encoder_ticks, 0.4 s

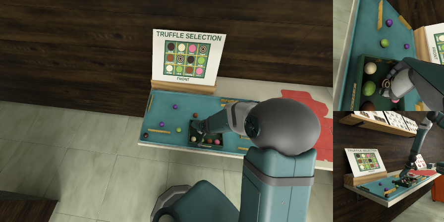R joints -56 40 120 -7 -42, 335 386 31, 31 -26 -91, 0 96 -28, 18, tips 15 23 124, 15 71 126, 6 43 73. Torso joints 710. Base. Head 55 58. Camera -20 230 797, 30 43 -85, 82 -57 0
1412,2504,3416,1971,1569,18,15,23,124,15,71,126,6,43,73,710,0,0,2048,2673,2709

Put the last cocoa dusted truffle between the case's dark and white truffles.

1411,2457,3428,2006,1572,18,15,24,124,15,70,126,7,43,74,710,0,0,2048,2672,2709
